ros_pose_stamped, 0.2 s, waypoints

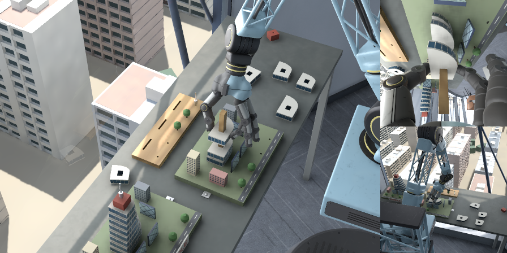R 527 -4 133, -1 46 -89, -100 4 3, 51, tips 0 -39 176, 30 97 176, 0 35 178, -30 95 176. Base. Camera 99 1195 1466, 28 -63 -72, -91 -41 0
pose: {position: {x: 0.5273, y: -0.0044, z: 0.1331}, orientation: {x: -0.669, y: 0.704, z: 0.175, w: 0.161}}
gripper: {position: 0.0511}
thumb: {thumb_x: 0.0000, thumb_y: -0.0391, thumb_z: 0.1756}
index: {index_x: 0.0303, index_y: 0.0975, index_z: 0.1756}
middle: {middle_x: 0.0000, middle_y: 0.0353, middle_z: 0.1779}
ring: {ring_x: -0.0303, ring_y: 0.0950, ring_z: 0.1759}
base: {forward: 0.0000, left: 0.0000, turn_left: 0.000}

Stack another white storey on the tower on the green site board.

pose: {position: {x: 0.5274, y: -0.0043, z: 0.1069}, orientation: {x: -0.666, y: 0.698, z: 0.191, w: 0.183}}
gripper: {position: 0.0365}
thumb: {thumb_x: 0.0000, thumb_y: -0.0318, thumb_z: 0.1739}
index: {index_x: 0.0303, index_y: 0.0972, index_z: 0.1758}
middle: {middle_x: 0.0000, middle_y: 0.0245, middle_z: 0.1752}
ring: {ring_x: -0.0303, ring_y: 0.0949, ring_z: 0.1760}
base: {forward: -0.0001, left: 0.0000, turn_left: 0.000}
